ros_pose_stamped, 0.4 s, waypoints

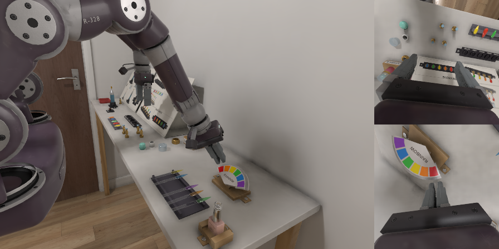R 577 -119 911, 50 -19 -85, -59 64 -49, 9. L 472 307 1016, 0 0 -100, 0 100 0, 94. Base. Camera 178 -574 1231, 48 81 -33, 86 -50 4
right_pose: {position: {x: 0.5765, y: -0.1186, z: 0.9108}, orientation: {x: -0.378, y: 0.884, z: -0.191, w: 0.200}}
right_gripper: {position: 0.0085}
left_pose: {position: {x: 0.4722, y: 0.3070, z: 1.0161}, orientation: {x: 0.000, y: -1.000, z: 0.001, w: 0.001}}
left_gripper: {position: 0.0940}
base: {forward: 0.0000, left: 0.0000, turn_left: 0.000}

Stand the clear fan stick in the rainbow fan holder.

right_pose: {position: {x: 0.5749, y: -0.1211, z: 0.9091}, orientation: {x: -0.378, y: 0.884, z: -0.191, w: 0.197}}
right_gripper: {position: 0.0073}
left_pose: {position: {x: 0.4723, y: 0.3074, z: 1.0159}, orientation: {x: 0.000, y: -1.000, z: 0.000, w: 0.000}}
